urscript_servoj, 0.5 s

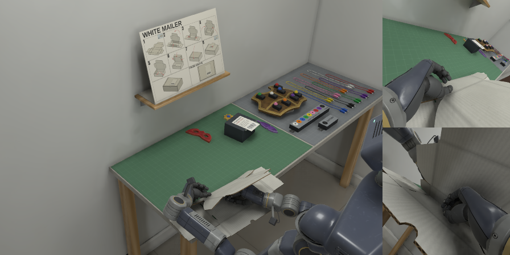R joints -17 6 -15 91 -8 -8 10, 533 81 773, 67 41 -62, 54 32 78, 0, tips 16 49 120, 23 60 126, 6 59 125, -10 40 66, -21 39 59. L joints 25 43 -13 59 70 -83 3, 600 154 810, -22 -85 -49, -98 20 9, 12, tips 16 -33 125, 23 -59 126, 6 -59 125, -10 -40 66, -21 -39 59. Torso joints 440. Base. Camera -263 921 1952, 64 -51 -58, -62 -78 1
servoj([-0.2980, 0.1040, -0.2680, 1.5822, -0.1408, -0.1421, 0.1706]) # right
rq_move(255) # right
set_thumb([0.016, 0.049, 0.120]) # right
set_index([0.023, 0.060, 0.126]) # right
set_middle([0.006, 0.059, 0.125]) # right
set_ring([-0.010, 0.040, 0.066]) # right
set_little([-0.021, 0.039, 0.059]) # right
servoj([0.4322, 0.7553, -0.2235, 1.0347, 1.2207, -1.4480, 0.0470]) # left
rq_move(224) # left
set_thumb([0.016, -0.033, 0.125]) # left
set_index([0.023, -0.059, 0.126]) # left
set_middle([0.006, -0.059, 0.125]) # left
set_ring([-0.010, -0.040, 0.066]) # left
set_little([-0.021, -0.039, 0.059]) # left
set_torso([0.440])
set_base([0.000, 0.000, 0.0000])

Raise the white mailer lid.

servoj([-0.2934, 0.1121, -0.2731, 1.5694, -0.1322, -0.1619, 0.1638]) # right
rq_move(146) # right
set_thumb([0.017, 0.003, 0.126]) # right
set_index([0.023, 0.059, 0.126]) # right
set_ring([-0.010, 0.040, 0.065]) # right
servoj([0.3765, 0.8132, -0.1743, 0.8953, 1.2308, -1.3033, 0.0646]) # left
rq_move(190) # left
set_thumb([0.007, -0.021, 0.126]) # left
set_index([0.023, -0.060, 0.126]) # left
set_middle([0.006, -0.060, 0.125]) # left
set_little([-0.021, -0.039, 0.060]) # left
set_torso([0.439])
set_base([0.000, 0.000, 0.0001])
